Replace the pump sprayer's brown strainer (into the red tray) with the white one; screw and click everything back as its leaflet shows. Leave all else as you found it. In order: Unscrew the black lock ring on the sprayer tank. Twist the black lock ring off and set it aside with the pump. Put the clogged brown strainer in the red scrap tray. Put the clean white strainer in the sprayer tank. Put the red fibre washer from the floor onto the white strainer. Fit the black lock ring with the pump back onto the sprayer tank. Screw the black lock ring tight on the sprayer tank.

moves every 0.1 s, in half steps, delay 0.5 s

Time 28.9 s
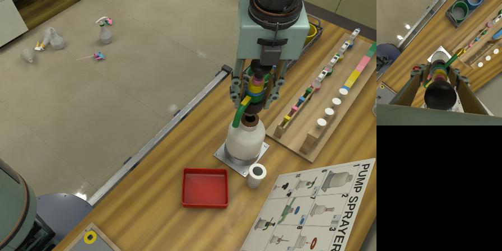C557 R535645365500600500600500496057e451479347

R404540462
R408544455
R416550450
R422554447
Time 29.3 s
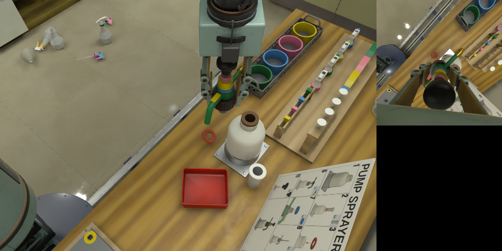C557 R517647368503600500600497496057e441472349

R426558445
R432566443
R439574446
R448580451
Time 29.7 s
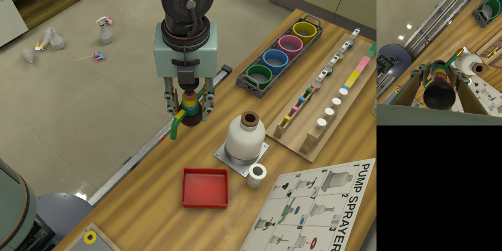C557 R496656361502600501600498496057e437469346

R459584463
R472584473
R485568486
R493546496
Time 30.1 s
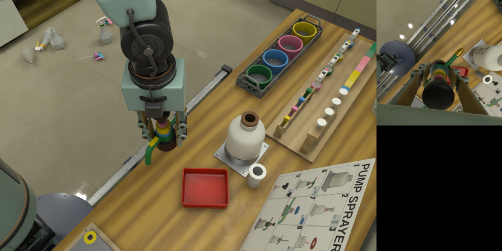C557 R480669349501600501600499496057e443472342

R498526499
R500516500
hold
hold
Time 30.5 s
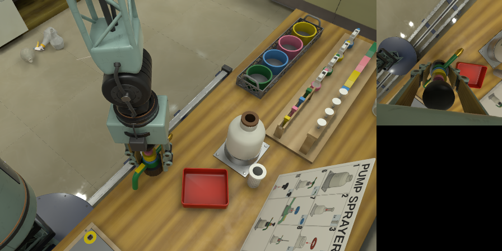C557 R472686341501600500600499496057e458484339

hold
hold
hold
hold
